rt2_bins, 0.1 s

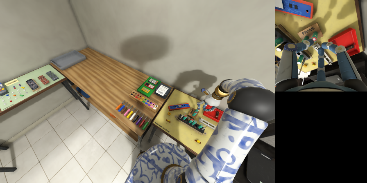R 586 -7 877, 1 -1 -100, 45 -89 1, 19, tips 0 -32 147, 9 5 146, -8 5 147. Base. Camera 2 196 1505, 51 38 -77, 59 -81 0

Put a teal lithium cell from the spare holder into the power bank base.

0 127 130 126 128 127 132 221 128 128 128 128 128 128 128 128 128 128 128 128
